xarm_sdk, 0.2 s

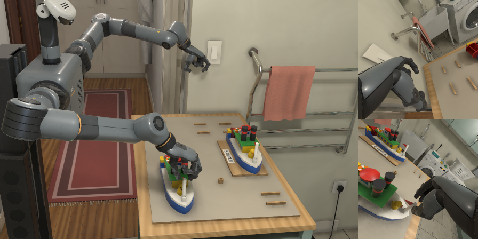R 523 -295 1017, 5 1 -100, 99 14 5, 22, tips 16 28 124, 25 66 125, 6 66 125, -13 40 66. L 601 418 1132, 0 0 -100, -94 -34 0, 32, tips 17 -13 109, 27 -79 110, 6 -44 74, -13 -40 67. Base. Camera 450 -1354 1711, 4 90 -42, 100 -3 4
right.set_servo_cartesian([523.5, -294.6, 1016.6, 177.3, -0.5, 98.2])
right.set_gripper_position(192)
right.move_thumb(16.3, 27.8, 123.8)
right.move_index(25.2, 66.2, 125.2)
right.move_middle(5.6, 65.7, 124.9)
right.move_ring(-13.1, 40.2, 66.4)
left.set_servo_cartesian([601.4, 417.7, 1131.6, 179.9, 0.3, -69.9])
left.set_gripper_position(281)
left.move_thumb(17.1, -13.2, 109.1)
left.move_index(26.9, -79.1, 110.1)
left.move_middle(5.6, -43.9, 74.4)
left.move_ring(-13.1, -40.0, 66.6)
base.move(0.0, 0.0, 0.0)

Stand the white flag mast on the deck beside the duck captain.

right.set_servo_cartesian([515.0, -300.2, 1056.5, 177.4, -0.4, 98.3])
right.set_gripper_position(204)
right.move_thumb(17.3, 26.8, 123.8)
right.move_index(24.8, 66.3, 125.1)
right.move_middle(5.6, 66.7, 124.9)
right.move_ring(-13.2, 40.2, 66.5)
left.set_servo_cartesian([601.4, 417.6, 1131.7, 179.9, 0.3, -69.9])
left.move_thumb(17.8, -13.7, 109.1)
left.move_index(26.6, -79.3, 110.2)
left.move_middle(5.6, -43.9, 74.6)
left.move_ring(-13.3, -40.0, 66.2)
